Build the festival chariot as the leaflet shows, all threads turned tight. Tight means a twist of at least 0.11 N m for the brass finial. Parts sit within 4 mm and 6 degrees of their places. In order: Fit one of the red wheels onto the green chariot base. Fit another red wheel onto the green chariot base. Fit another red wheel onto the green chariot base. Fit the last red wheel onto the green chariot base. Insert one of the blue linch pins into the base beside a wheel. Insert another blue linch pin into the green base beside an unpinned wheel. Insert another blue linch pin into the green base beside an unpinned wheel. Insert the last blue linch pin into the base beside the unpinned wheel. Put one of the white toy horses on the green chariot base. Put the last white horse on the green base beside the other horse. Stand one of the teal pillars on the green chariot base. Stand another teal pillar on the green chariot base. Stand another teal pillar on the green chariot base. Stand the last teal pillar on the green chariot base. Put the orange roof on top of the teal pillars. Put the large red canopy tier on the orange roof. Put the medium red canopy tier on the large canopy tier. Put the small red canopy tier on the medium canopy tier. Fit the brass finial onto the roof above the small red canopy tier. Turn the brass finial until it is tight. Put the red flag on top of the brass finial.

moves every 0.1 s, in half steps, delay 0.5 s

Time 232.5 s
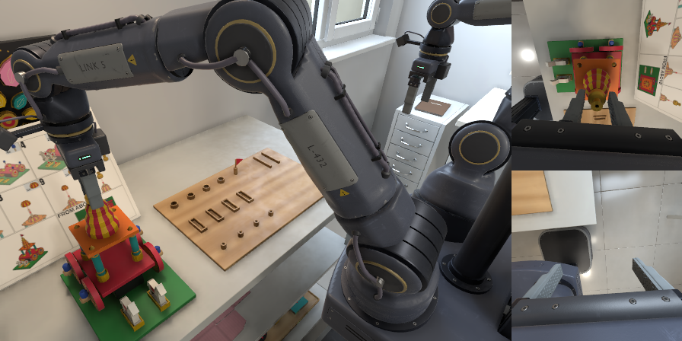C534 R616585456500600500571499570110e670510401 L434594365500600500432501573035e505516339

L502498499500436500500
L502498499500478500500
hold
hold
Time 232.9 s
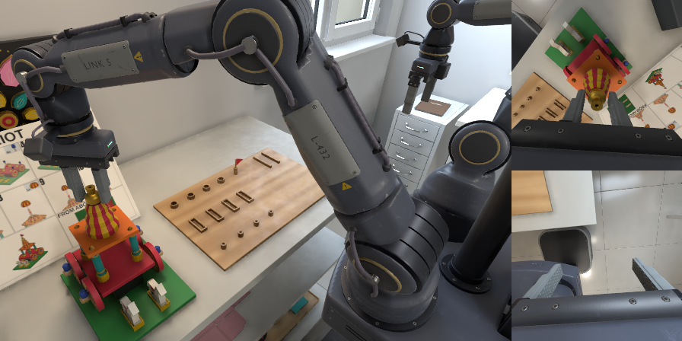C534 R616585456500600500571499570110e670510401 L434594365500600500400500499035e507516343

L502498499500500500464
hold
hold
hold
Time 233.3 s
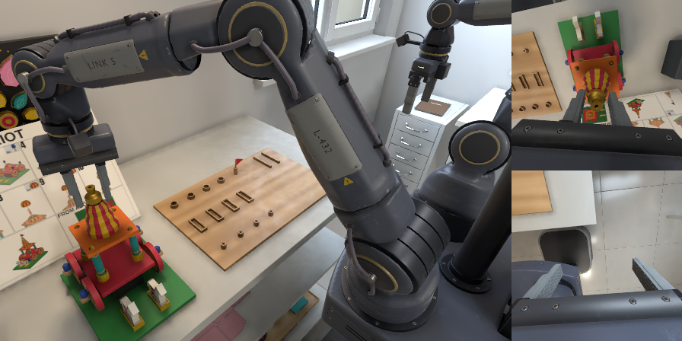C534 R616585456500600500571499570110e670510401 L434594365500600499413500451035e508516346

hold
hold
L500500498
L500506498
L502512499500508500500
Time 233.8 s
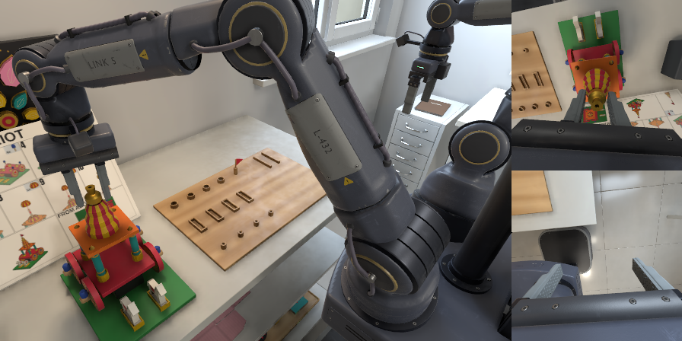C534 R616585456500600500571499570110e670510401 L434594365500600499413500451027e508516346

L502514499500544500500
L502514499500584500500
L500514498500604498500
L500514498499606498500
L502514499498606500500
L502514499498606500500
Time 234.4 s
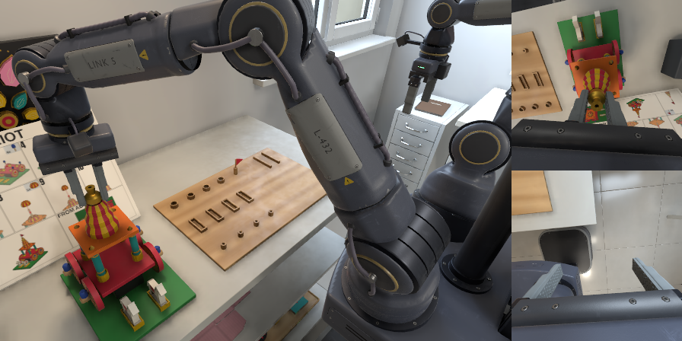C534 R616585456500600500571500570110e670510401 L434594365500600499412499453025e507516345

L502514499499606498500
L500514498499606498500
L502514499499606498500
L502512499499606498500
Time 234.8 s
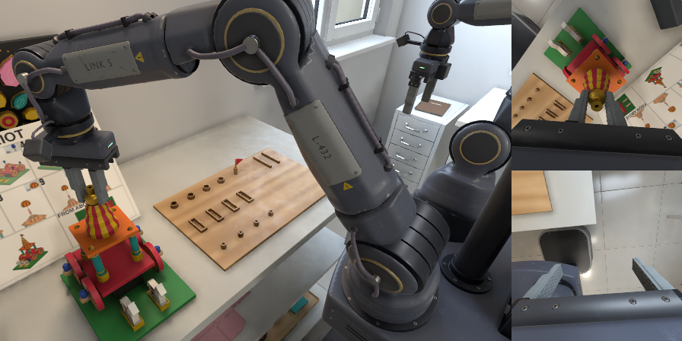C534 R616586456500600500571500570110e670510401 L434594365499600500402500520025e506516342

L503512497499606498500
L503512497499608498500
L502512499499606498500
L502512499499608498500
